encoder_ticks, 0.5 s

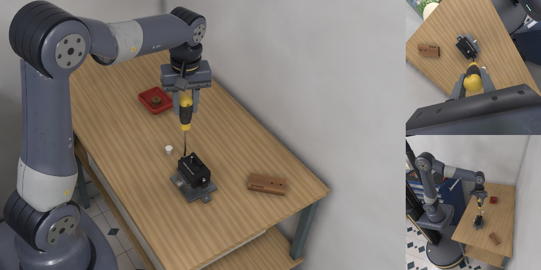R joints -11 21 85 -1 75 -52, 467 79 239, 0 -2 -100, -90 45 0, 33. Torso joints 455. Base. Camera -57 -607 997, 46 54 -70, 78 -62 4
1918,2281,3017,2037,2898,1457,33,455,0,0,2048

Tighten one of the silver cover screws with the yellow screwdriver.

1923,2270,3031,2044,2878,699,23,456,0,0,2048
